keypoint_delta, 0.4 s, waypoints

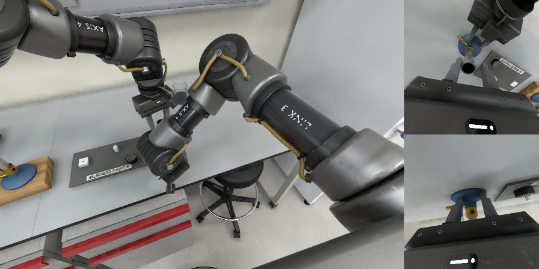R -130 551 402, -25 70 67, -94 1 -35, 40. L -138 419 432, 0 100 0, -79 0 -61, 44. Camera 576, 0 73 68, 100 0 0

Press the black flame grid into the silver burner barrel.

R500502502504501500496501496 L475444494511500466494500531
